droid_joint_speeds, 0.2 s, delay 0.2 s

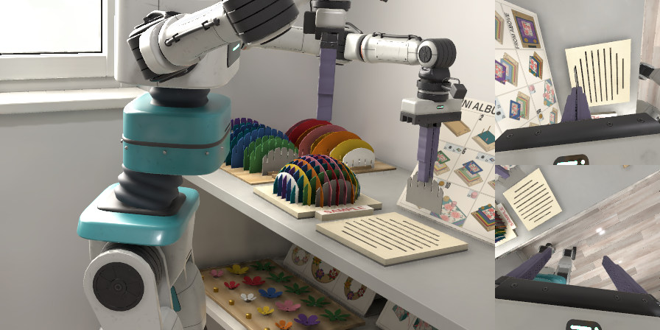R joints 116 52 -83 122 119 -104 74, 329 -200 325, 0 0 -100, 0 -100 0, 128. L joints 82 21 -81 73 81 -93 -2, 550 114 134, 1 0 -100, -80 -60 0, 1. Torso joints 387. Base. Camera 334 -1607 573, -9 96 -25, 99 11 4

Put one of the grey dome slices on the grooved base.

[0.00, 0.00, 0.00, 0.00, 0.00, 0.00, 0.00, 0.00, -0.01, -0.58, -0.20, -0.86, -0.05, -0.23, -0.25, 1.00, 0.000, 0.000, 0.000, 0.00]
